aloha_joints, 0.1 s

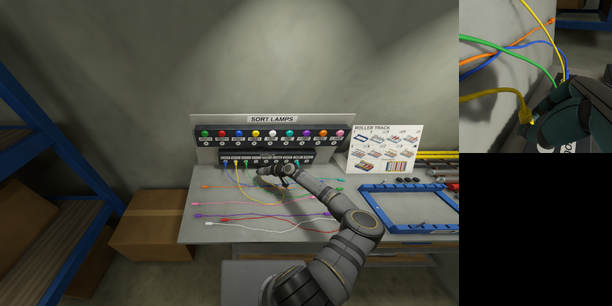R joints 63 87 75 87 -43 29 -113, 623 -24 70, 71 0 -70, -1 100 0, 1, tips 15 31 104, 13 52 105, 5 38 53. Torso joints 583. Base. Head 0 42. Camera 24 158 743, 75 0 -66, 0 -100 0
[1.095, 1.525, 1.312, 1.511, -0.748, 0.510, -1.971, 0.01, 0.015, 0.031, 0.104, 0.013, 0.052, 0.105, 0.005, 0.038, 0.053, 0.583, 0.000, 0.000, 0.000, 0.001, 0.725]

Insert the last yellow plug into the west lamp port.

[1.116, 1.361, 1.371, 1.602, -0.707, 0.525, -1.839, 0.00, 0.018, 0.057, 0.092, 0.018, 0.028, 0.094, 0.005, 0.038, 0.053, 0.583, 0.000, 0.000, 0.000, 0.002, 0.725]
